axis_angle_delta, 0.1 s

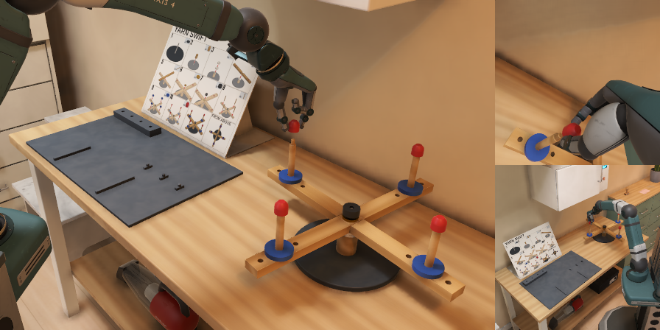R 383 -532 223, 0 0 -100, 50 -87 0, 9, tips 16 29 124, 15 64 126, 6 44 67. Base. Camera -559 -531 655, 87 9 -49, 11 -99 1

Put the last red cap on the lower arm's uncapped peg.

position: 0.2 -0.1 -1.0; rotation: 0.01 0.72 0.70 0.7; gripper: 0.0; thumb: 0.1 0.6 -0.1; index: 0.1 -0.5 -0.1; middle: 0.0 0.0 0.1
base: 0.0 0.0 0.0
